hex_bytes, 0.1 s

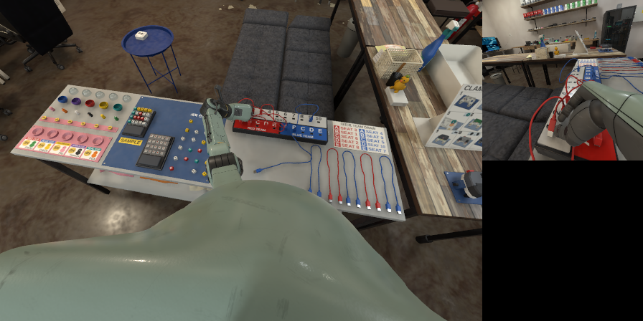R 19 784 719, 12 75 65, 98 0 -18, 0, tips 19 42 148, 21 70 150, 8 53 89, -13 48 80. Base. Camera 846, 0 88 47, 100 0 0

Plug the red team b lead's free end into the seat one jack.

80D7FD7FA800800800E97800800800800800800800800800800800800800800800
